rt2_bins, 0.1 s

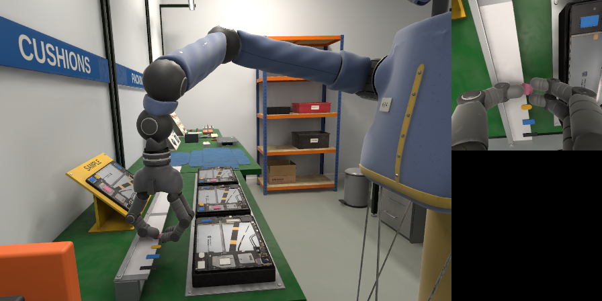R 805 140 846, 2 0 -100, -98 18 -2, 9, tips 0 -16 157, 15 15 159, -15 15 159. Base. Camera 692 769 1163, -7 -98 -18, -100 7 -3

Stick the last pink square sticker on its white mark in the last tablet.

0 128 128 130 128 128 128 239 128 128 128 128 128 128 128 128 128 128 128 128
